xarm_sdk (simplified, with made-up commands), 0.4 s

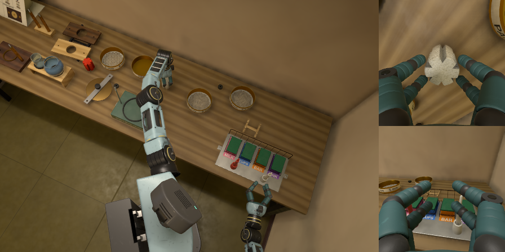R 481 54 991, 49 87 0, 87 -49 0, 30, tips 18 -23 131, 19 23 131, -19 23 131, -19 -23 131. L 198 776 854, 0 -1 -100, -2 100 -1, 46, tips 19 31 131, 19 -31 131, -19 -31 131, -19 31 131. Base. Camera 64 -84 2283, 13 36 -93, 97 -24 4
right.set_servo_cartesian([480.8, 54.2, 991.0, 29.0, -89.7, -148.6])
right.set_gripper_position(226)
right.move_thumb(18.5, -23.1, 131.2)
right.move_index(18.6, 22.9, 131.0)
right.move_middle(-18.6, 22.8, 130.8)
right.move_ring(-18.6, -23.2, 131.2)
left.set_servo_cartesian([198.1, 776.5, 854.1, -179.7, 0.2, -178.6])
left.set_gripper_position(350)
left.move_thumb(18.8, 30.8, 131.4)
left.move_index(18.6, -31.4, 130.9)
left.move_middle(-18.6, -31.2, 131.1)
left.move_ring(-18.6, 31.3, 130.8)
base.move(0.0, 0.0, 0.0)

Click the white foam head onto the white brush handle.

right.set_servo_cartesian([480.8, 53.7, 991.0, 11.4, -89.8, -131.0])
right.set_gripper_position(230)
right.move_thumb(18.5, -23.2, 131.2)
right.move_index(18.6, 23.5, 130.9)
right.move_middle(-18.6, 22.9, 130.8)
right.move_ring(-18.6, -24.2, 131.2)
left.set_servo_cartesian([198.4, 777.0, 833.3, -179.9, 0.1, -178.6])
left.set_gripper_position(309)
left.move_thumb(18.8, 28.8, 130.9)
left.move_index(18.6, -29.4, 131.1)
left.move_middle(-18.6, -29.3, 130.8)
left.move_ring(-18.6, 29.6, 131.0)
